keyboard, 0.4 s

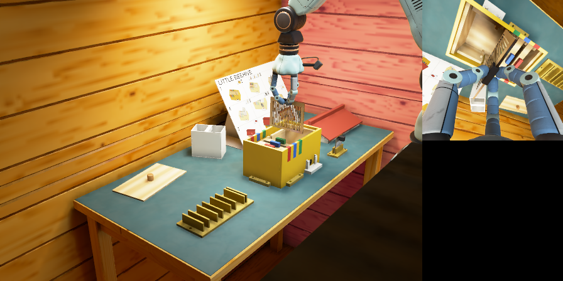R 228 426 1330, 0 100 0, -66 0 -75, 11, tips 0 -15 146, 9 7 145, -11 7 146. Base. Camera 663, -1 39 92, 100 3 0

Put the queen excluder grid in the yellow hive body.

> d1 f9 s1 i1 q1 x11
